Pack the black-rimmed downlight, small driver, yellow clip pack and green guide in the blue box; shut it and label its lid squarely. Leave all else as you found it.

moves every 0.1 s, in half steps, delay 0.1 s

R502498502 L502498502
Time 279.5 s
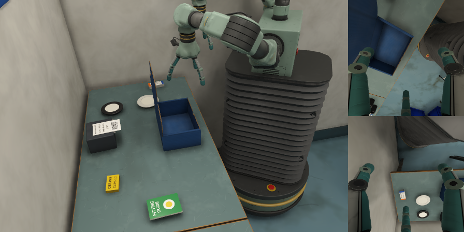C537 R524640587500600500462500408142t500418647i571541647m429541647e584545601 L507640504500600500538500592142t500582647i571459647m429459647e544576445

B501503503
B502509512
B504519524
B506529538
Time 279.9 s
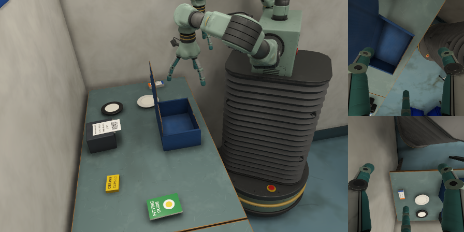C537 R522640583500600500464500407142t500418647i571541647m429541647e581545598 L507640500500600500535500594142t500582647i571459647m429459647e545576440

B508539549
R499498492 L499500492 B509547560
B509555568
B509560576
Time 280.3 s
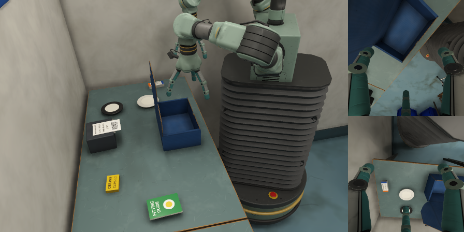C537 R509640552500600500479500402142t500418647i571541647m429541647e565545576 L507640468501600500520500598142t500582647i571459647m429459647e555577415

B510564581
B510566584
B511567585
B510566584
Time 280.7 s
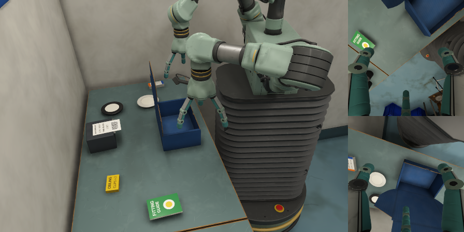C537 R500640504500600500502500400142t500418647i571541647m429541647e549545542 L518640422500600500498500600142t500582647i571459647m429459647e576577382

B510563581
B509560576
R505496506 B509554569
B509547560
